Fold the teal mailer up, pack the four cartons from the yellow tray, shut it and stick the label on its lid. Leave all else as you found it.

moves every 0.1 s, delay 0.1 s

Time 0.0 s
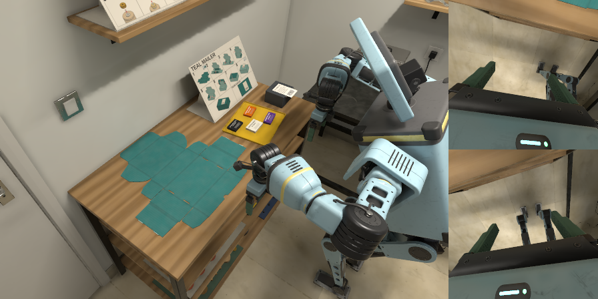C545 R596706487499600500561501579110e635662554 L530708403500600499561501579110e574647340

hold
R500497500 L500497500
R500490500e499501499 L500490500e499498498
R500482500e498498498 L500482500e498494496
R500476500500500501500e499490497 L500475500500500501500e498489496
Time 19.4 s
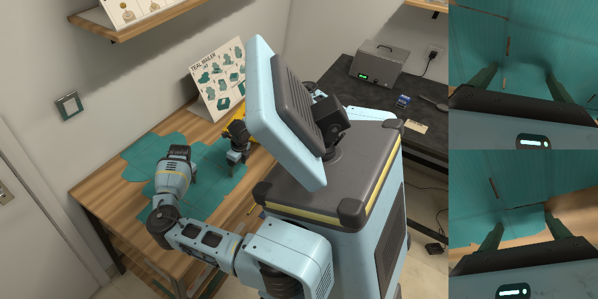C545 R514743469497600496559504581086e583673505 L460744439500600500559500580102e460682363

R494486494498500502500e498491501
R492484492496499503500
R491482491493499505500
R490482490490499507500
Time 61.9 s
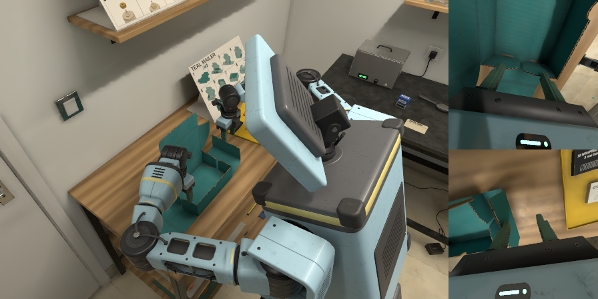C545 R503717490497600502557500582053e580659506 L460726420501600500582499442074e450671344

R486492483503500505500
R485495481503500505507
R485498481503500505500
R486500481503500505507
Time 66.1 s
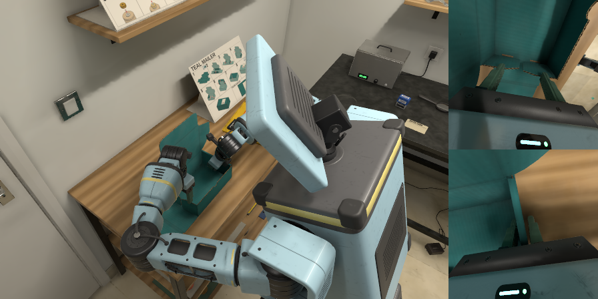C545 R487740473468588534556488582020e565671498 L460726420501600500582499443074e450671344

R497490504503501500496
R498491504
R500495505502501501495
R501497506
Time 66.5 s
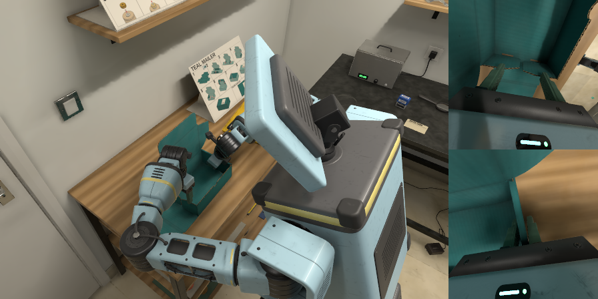C545 R487737473469588536556487582017e564670498 L460726420501600500582499443074e450671344

R502498508
R501499508502501499500
R501501507
R501506506
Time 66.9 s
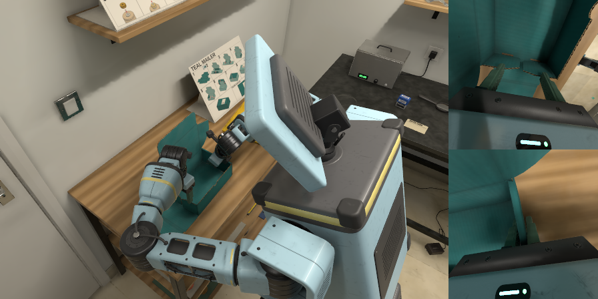C545 R487736473468588535556488582014e565670499 L460726420501600500582499442074e450671344

R501511506
R501514506e497503498
R500515505503501499510
R501514505
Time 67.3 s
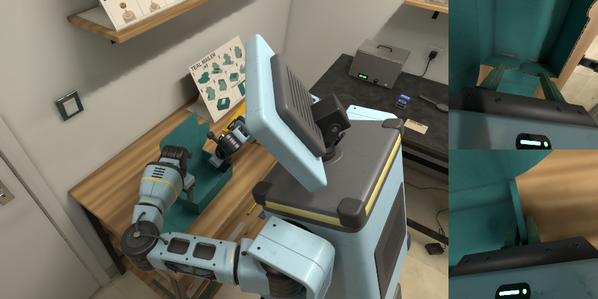C545 R487739474466588534556490582015e566671499 L460726420501600500582499442075e450671344

R501516505
R500517504
R500518504502501499500
R500518504
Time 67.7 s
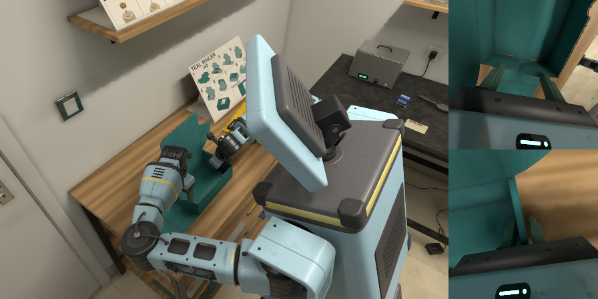C545 R487740474468588535556488582025e565671498 L460726420501600500582499443074e450671344

hold
R500517505503501500495
hold
hold
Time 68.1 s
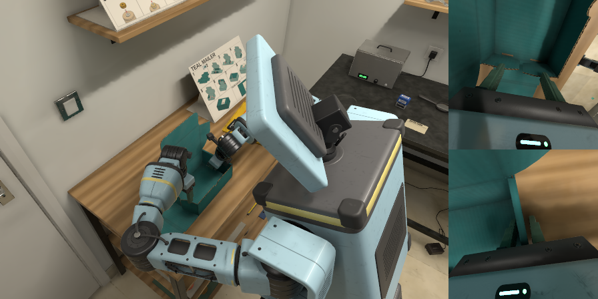C545 R488741474468588535556488582025e565671498 L460726420502600500582499443074e450671344

hold
hold
R500509505
R499502505
R499495504
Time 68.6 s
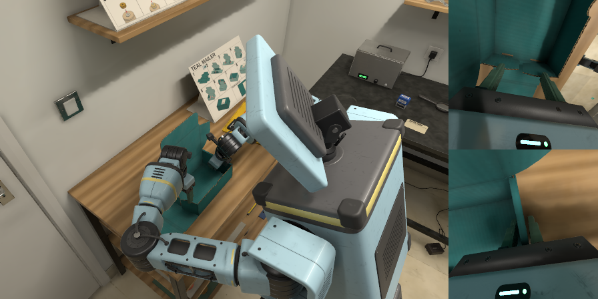C545 R488740473469589534556488582021e565671498 L460726420502600500582499443074e450671344

R498490504503501501495
R498490504
R501495505502501501496
R502498507
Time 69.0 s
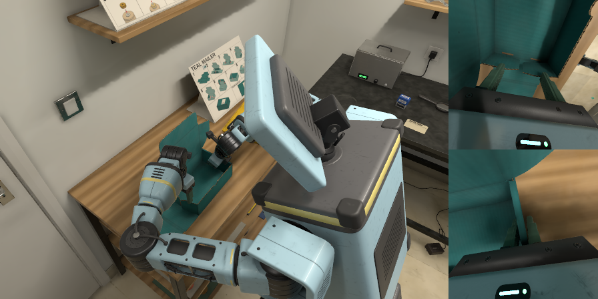C545 R487737473468588536556487582015e565670499 L460726420501600500582499443074e450671344

R502499509
hold
R501501506
R501506506
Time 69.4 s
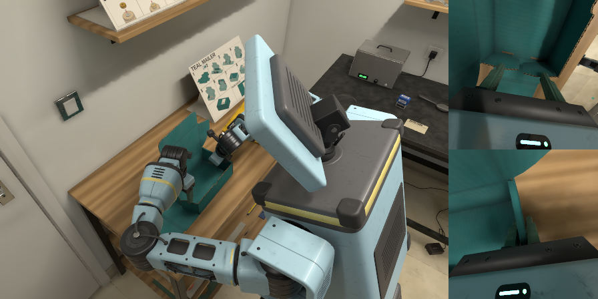C545 R488736474468588536556488582014e566670499 L460726420501600500582499442075e450671344

R501512506e499502499
R501515505
R501515505
R501514505503501498510
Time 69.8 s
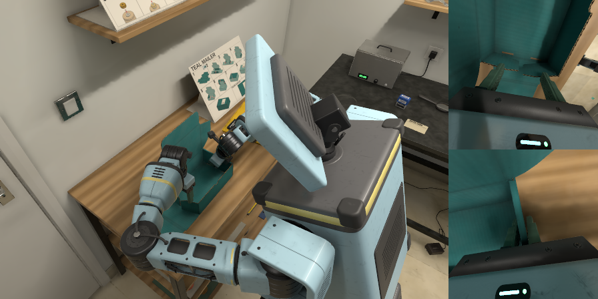C545 R488739475466588535556489582016e567671499 L460726420501600500582499442075e450671344

R501517505503501498504
R501519505
R501519505
hold
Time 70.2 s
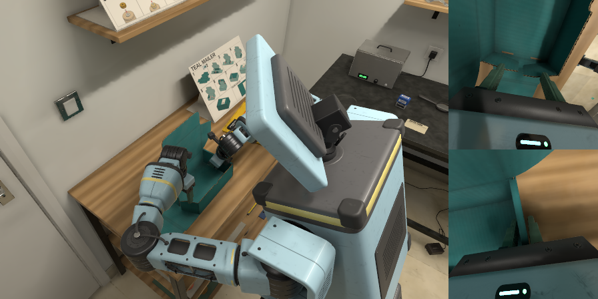C545 R488740475467588535556489582020e566671499 L460726420502600500582499443075e450671344

hold
hold
R500511505
R500504504
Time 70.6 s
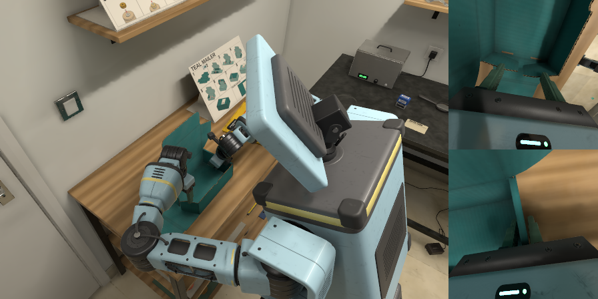C545 R488740475468588534556488582020e566671499 L460726420502600500582499443075e450671344

R499497504
R498492503503502500497
R497493502
R498497502502501501497
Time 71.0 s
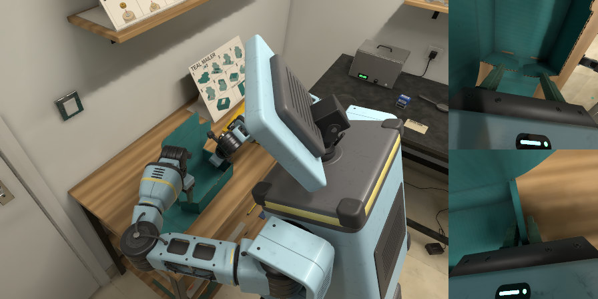C545 R488738475469588536557486581017e566670499 L460726420501600500582499443074e450671344

R499500502501500501497
R500501502501500500497
R500501503501500500497
R500501503501501499497
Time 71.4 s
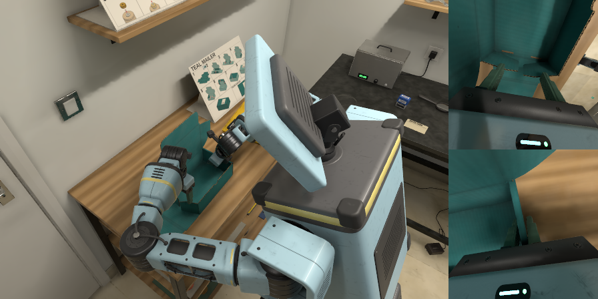C545 R488738475468588536556487582015e566670499 L460726419501600500582499443074e450671344

R500501503502501499497
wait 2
R500506503502501499497e497499499
R500510503e496501498
R500513503
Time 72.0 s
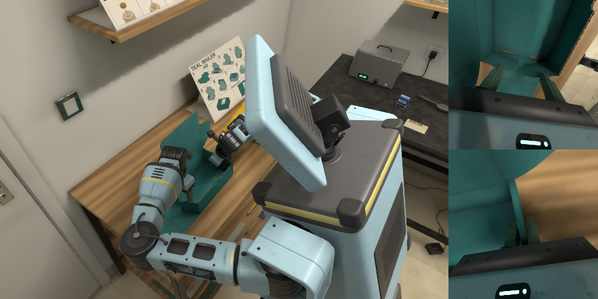C545 R488738475467588535556489582015e566670499 L460726420501600500582499442074e450671344

R500514503
R500517503
R500520503
R500521502
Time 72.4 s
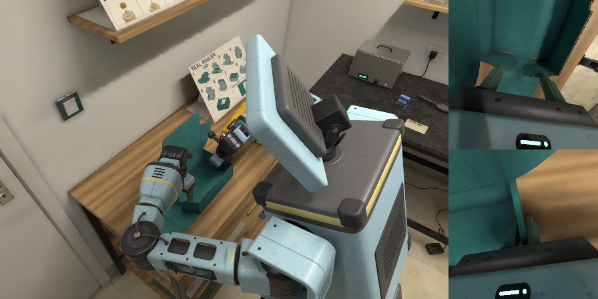C545 R488739475466588534556490582016e567671499 L460726420501600500582499442074e450671344

hold
R500520502503501498507
hold
hold
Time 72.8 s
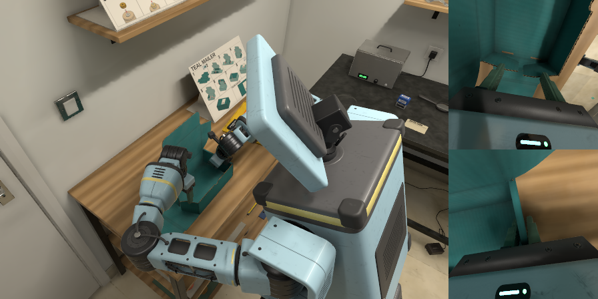C545 R488740475467588535557489582016e567672499 L460726420501600500582499442074e450671344

R500518502503501498500
R500517502
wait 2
R500517502503501498510
R500517502503501498505
hold
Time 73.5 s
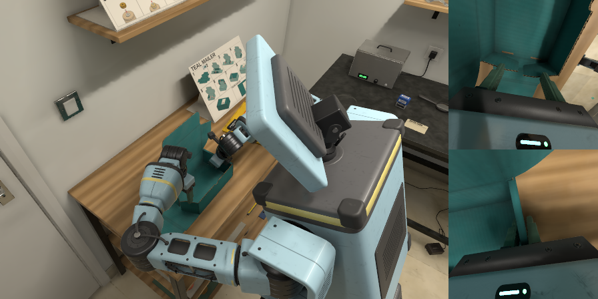C545 R488740475467588534556489582021e566672499 L460726420501600500582499442074e450671344

hold
hold
hold
R498510501500501503500 L501499495499496501500
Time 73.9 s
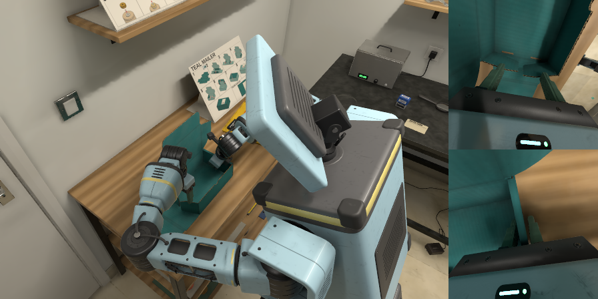C545 R488741475469589535556488582021e566672499 L460726420501600500582499442074e450671344

R497505500496501505500 L502486491500491501500
R497500500495501507500 L498486487501486501500
R497496501495501507493 L493496483500483501500e496495481
R498497500 L490504481500482500500
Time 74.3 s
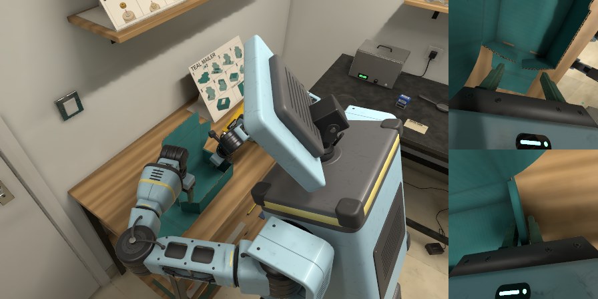C545 R487740475463589528557498582014e570672501 L459722414500600500591500459075e448670338

R499499499499500502495 L490504480500482499500
R500500499 L490506481500482499500
R501501500500500500495 L490507484500482499500
R500501501500500500495 L491507487500482499500
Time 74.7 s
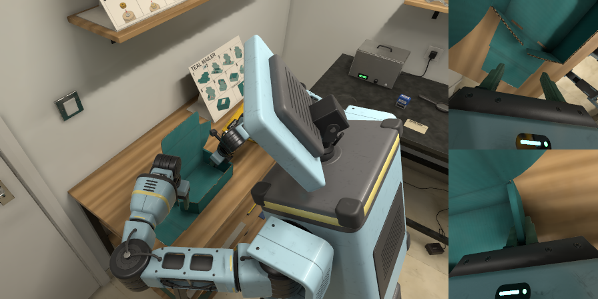C545 R487739474461588527557500582009e571672501 L455724407500600501598500482075e448670331

R500502500500500500495 L492508488500482499497
R500503500 L492509489500482499500
R500505500 L491509491500482499500
L491509493500482499500
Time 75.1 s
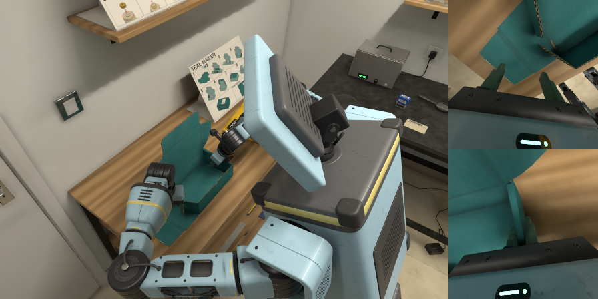C545 R487739475461588527557500582009e571672501 L451727402501600501599498513072e448673324

L492510493500482499500e501502492
L491510493500482499500e501502491
L491510494501482498497e501503492
L492510494501482498500
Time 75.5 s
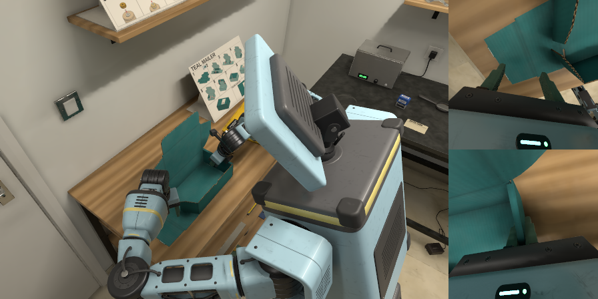C545 R487739475461588527557500582009e571672501 L448731399503600502592496540071e448674321

L492510494500482499496
L492510494500482499500
L491509494501482499500
L491509493501482499500
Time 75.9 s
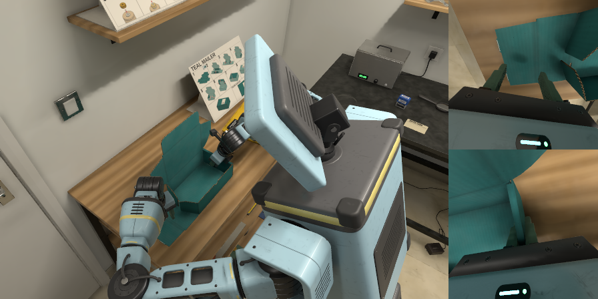C545 R487739475461588527557500582009e571672501 L444735396504600504577495563067e449676318

L491510494500482499500
L492514494500483498500
L493517495501484499497
L495519497501490500497
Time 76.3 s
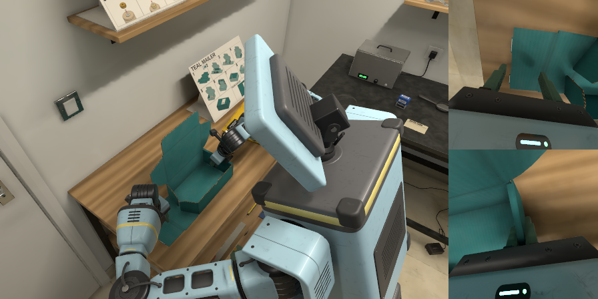C545 R487739475461588527557500582009e571672501 L441741393504600506558493581065e450679315

L498518499
L500512500
hold
L500506500500500499500
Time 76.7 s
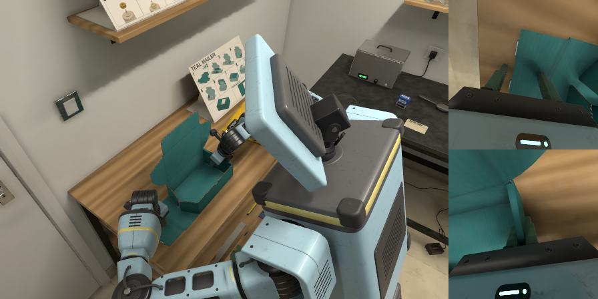C545 R487739475461588527557500582009e571672501 L440744393503600506556494583064e450680315

hold
hold
hold
L501505503501501499500
L502504506501502499500
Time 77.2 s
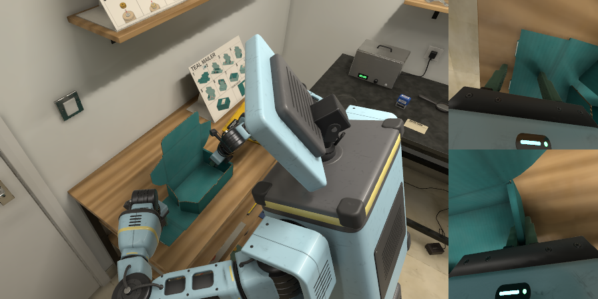C545 R487739475461588527557500582009e571672501 L440744393503600505556494583064e450681315

L503503508e499499505
L504503510502502499500
L505503510
L505502510
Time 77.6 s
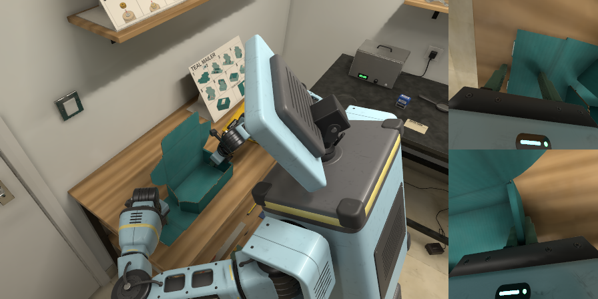C545 R487739475461588527557500582009e571672501 L441744395503600504556495582065e450680318

L504501508500501500500
L503499506498501502500
L504496506494501505500
L504493507490501507500
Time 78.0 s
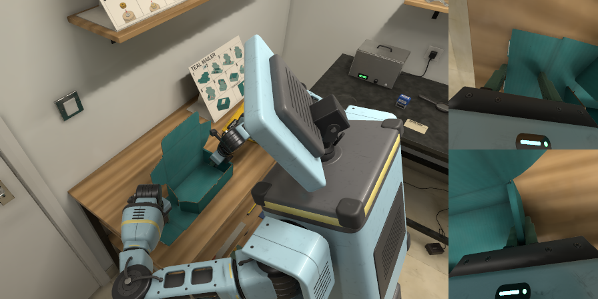C545 R487739475461588527557500582009e571672501 L441744396499600498557502582065e449680322

L505492508488501508500
L506491508488501509500
L506492509487501509500
L507492510488501508500
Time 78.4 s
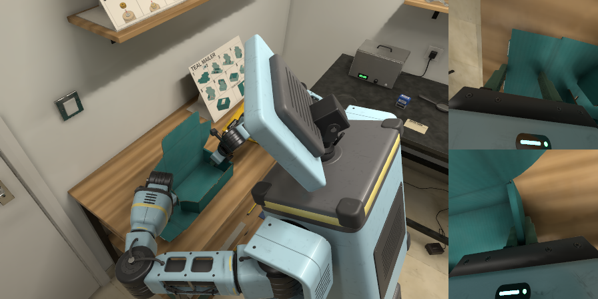C545 R487739475461588527557500582009e572672501 L442740397485596478554527579066e449677334

L508490512490501507500
L510489514493502505500e503491527
L511490516497502502500e502487522
L510491514501501499481e500486512
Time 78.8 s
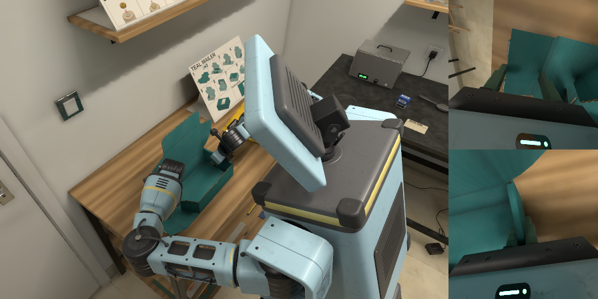C545 R488739475461588527557500582009e572672501 L444735400476591465551542575066e450675343

L498495501509501494500e494490484
L486501487515502489469
L478503478517502488500
L476499476517501488478
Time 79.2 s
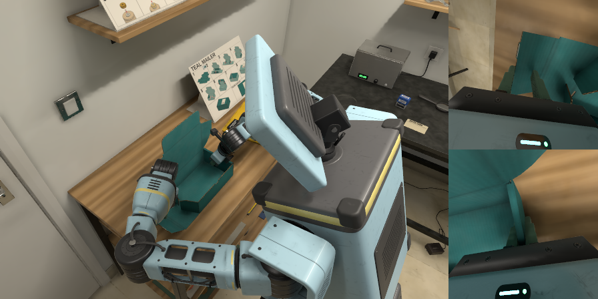C545 R487739475461588527558500582009e571672501 L440733396486597480556524579030e448671331

L474496473516500489500
L477498475515500490500
L486510484509500494500
L495522495503500498500
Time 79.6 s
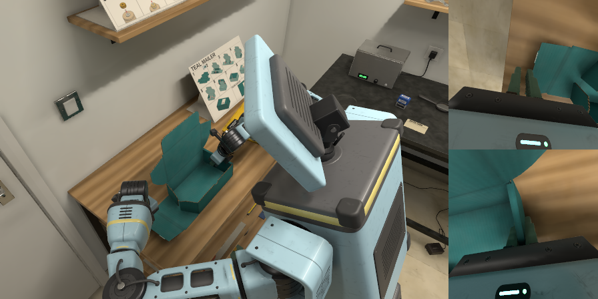C545 R487739475461588527557500582009e571672501 L431734386500600500557500582012e448672312

L500528501e501508502
L500527501500500500500
L499516500
hold
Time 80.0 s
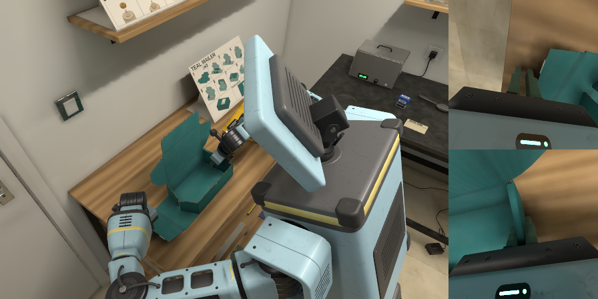C545 R487739475461588527557500582009e571672501 L431744386500600500558500582012e449675313

L500501500
hold
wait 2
L500499500
L501499500
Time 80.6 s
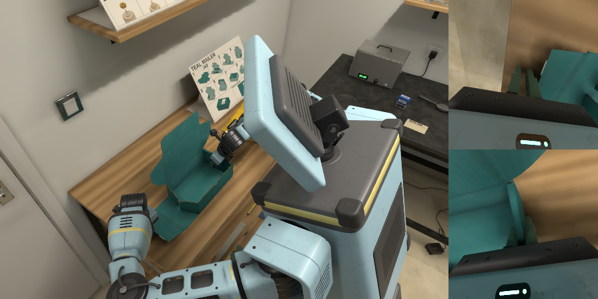C545 R487739475461588527557500582009e571673501 L431744386500600500557500582012e449675313

hold
hold
hold
L503502505
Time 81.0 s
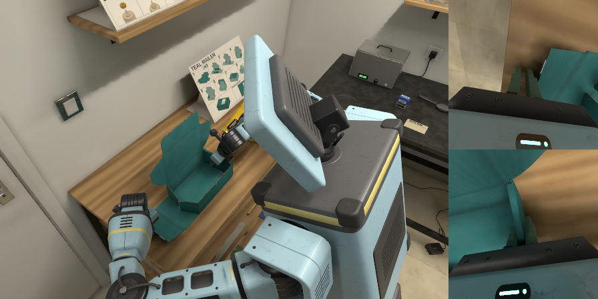C545 R487739475461588527557500582009e571673501 L431743386500600500557500582012e449675313

L506503509
L505497508
L504490506500500500504
L504483507
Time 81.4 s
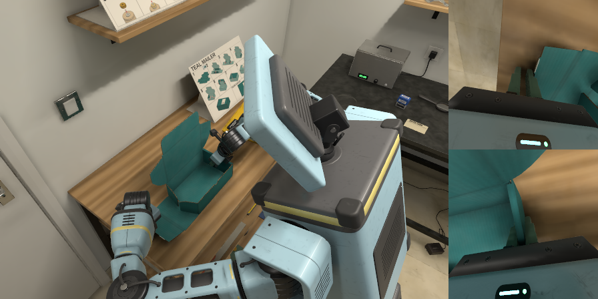C545 R487739475461588527557500582009e571673501 L433743388500600500557500582012e449675315

L506480509500501500508
L506478510
L507478511500500499507
L507479511
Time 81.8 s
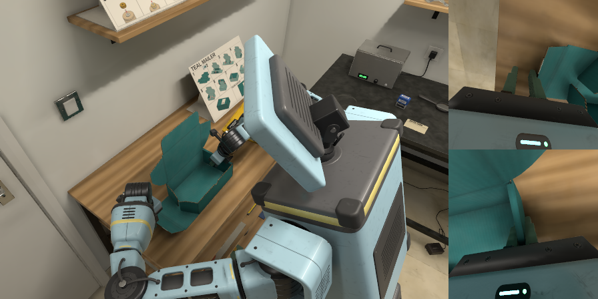C545 R487739475461588527557500582009e571673501 L435734392500600500558500582030e448672317

L508479512500500500507e498489509
L508480513
L509481514500500500508
L510483515
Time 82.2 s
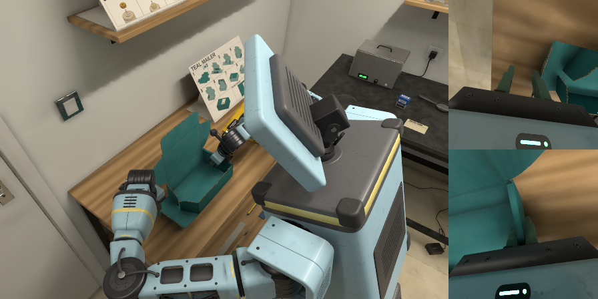C545 R487739475460588527557501582009e572672501 L439725397500600500558500582044e447668321

L510483516500500500506
L511485517502500502500
L512488518503500503506
L513490519503500504500
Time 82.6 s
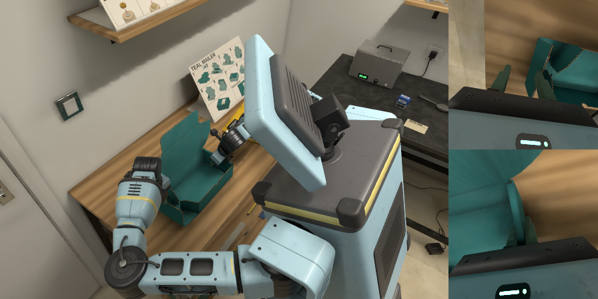C545 R487739475460588527557501582009e571672501 L444718404498600502558500582056e447666327

L513492519503500505507
L514494520504500505500
L513497520504500505507e501497515
L513500521504500506500e501497515
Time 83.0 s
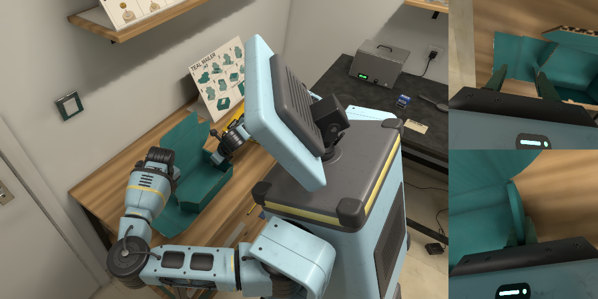C545 R487739475461588527557500582009e571672501 L450715412491599507557500582070e447665333

L513503520504500506506
L513507519505500506500
L513511518505500506503
L511514516504500506500
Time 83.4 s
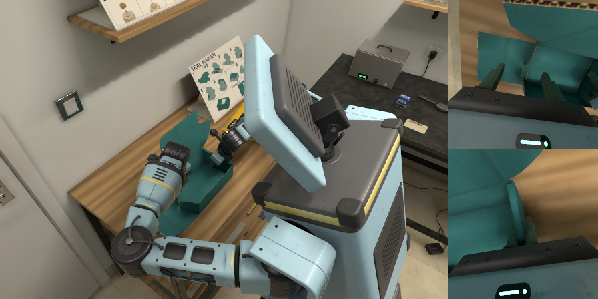C545 R487739475461588527557500582009e571672501 L456717420482597513557500582080e448667340

L510516514504501506500
L506517510504500506500
L501517507504500505495
L499516505505500505500
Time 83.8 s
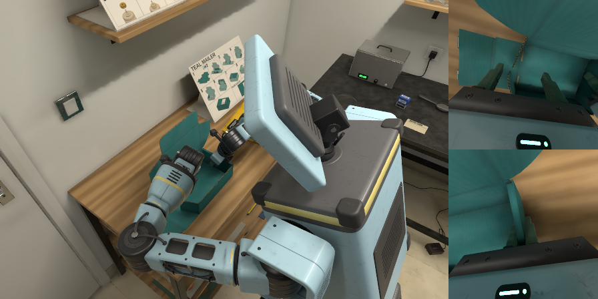C545 R487739475461588527557500582009e571672501 L459723425474595518558500582080e449670343

L499516503505500506484
L498515502505500507500e501506498
L497515501504500507483
L496515500503500504500
